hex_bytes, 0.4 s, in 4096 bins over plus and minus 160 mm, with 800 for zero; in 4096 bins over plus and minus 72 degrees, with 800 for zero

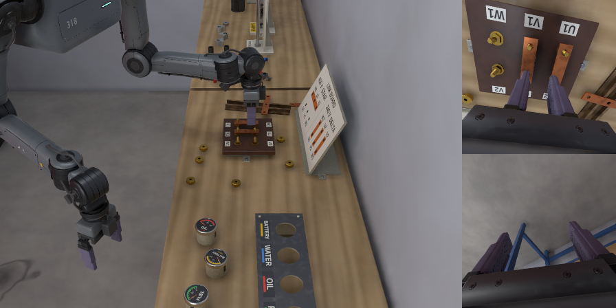R -329 942 888, 0 100 0, 43 0 90, 94. L 59 900 1438, 2 100 0, 3 0 100, 31. Base. Camera 1775, -1 59 81, 100 1 0

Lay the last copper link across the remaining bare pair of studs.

80080080080080080000054DB7E7CC7FE7DB81AB39800800800
